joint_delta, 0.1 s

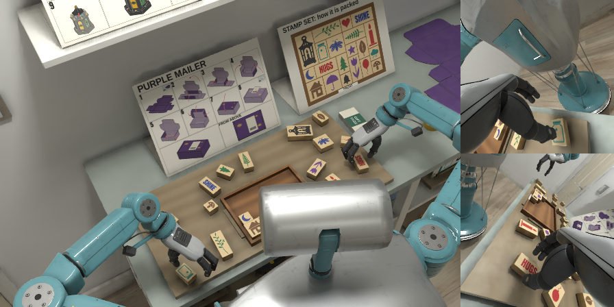R joints 106 68 -107 75 133 -72 -86, 504 -403 64, 0 0 -100, 14 99 0, 42, tips 15 19 124, 21 76 125, 4 75 125. L joints 104 58 -96 119 125 -74 -75, 355 180 101, 0 0 -100, 64 77 0, 66, tips 16 -6 125, 21 -87 125, 4 -87 126. Torso joints 230. Base. Camera -226 267 1182, 61 -22 -76, -39 -92 -5

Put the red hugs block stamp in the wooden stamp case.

R478496501495501517487493t500504500i500496500m500495500 L500500500500500500500499t500499500i500500500m500500500
